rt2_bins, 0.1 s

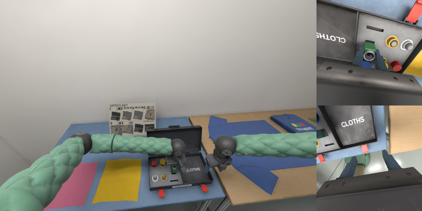R 503 -296 182, 0 0 -100, 13 -99 0, 70. L 563 -94 84, 0 1 -100, -12 99 1, 28. Base. Camera 153 -3 836, 83 2 -55, 2 -100 0

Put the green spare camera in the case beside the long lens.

0 128 128 128 128 128 128 92 128 128 125 128 128 128 218 128 128 128
